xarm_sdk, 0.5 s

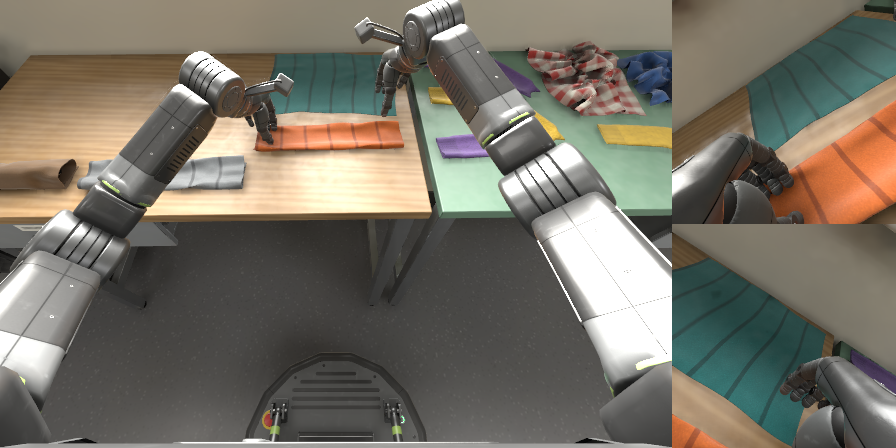R 720 -106 829, -6 14 -99, 100 1 -5, 70, tips 15 5 124, 21 89 125, 4 89 125, -12 90 122, -27 89 109. L 646 147 798, 1 -12 -99, -100 -1 -1, 24, tips 15 -27 124, 21 -66 125, 4 -67 125, -12 -67 121, -28 -69 109. Base. Head 0 52. Camera 134 0 1270, 50 0 -86, 0 -100 0
right.set_servo_cartesian([720.2, -106.1, 829.1, -176.8, -7.9, 90.3])
right.set_gripper_position(617)
right.move_thumb(14.9, 4.6, 124.0)
right.move_index(20.9, 89.0, 125.4)
right.move_middle(4.3, 89.5, 125.4)
right.move_ring(-12.4, 89.6, 122.0)
right.move_little(-27.4, 89.2, 108.8)
left.set_servo_cartesian([645.9, 147.0, 797.7, -179.4, -7.2, -89.3])
left.set_gripper_position(214)
left.move_thumb(15.3, -27.3, 124.1)
left.move_index(20.7, -66.3, 125.1)
left.move_middle(3.9, -66.6, 125.2)
left.move_ring(-12.4, -66.6, 121.4)
left.move_little(-27.6, -69.1, 109.0)
base.move(0.0, 0.0, 0.0)
head.move(0.0, 51.9)

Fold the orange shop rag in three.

right.set_servo_cartesian([720.3, -105.7, 829.0, -176.8, -7.9, 90.2])
right.move_thumb(15.0, 4.6, 124.0)
right.move_index(20.9, 89.1, 125.4)
right.move_middle(4.3, 89.7, 125.4)
right.move_ring(-12.3, 89.8, 122.0)
right.move_little(-27.3, 89.4, 108.7)
left.set_servo_cartesian([645.4, 156.0, 795.4, -179.5, -7.2, -89.3])
left.set_gripper_position(221)
left.move_thumb(15.2, -26.6, 124.1)
left.move_middle(3.7, -69.2, 126.2)
left.move_ring(-12.9, -67.2, 121.4)
left.move_little(-27.4, -69.3, 109.0)
head.move(-0.1, 51.9)
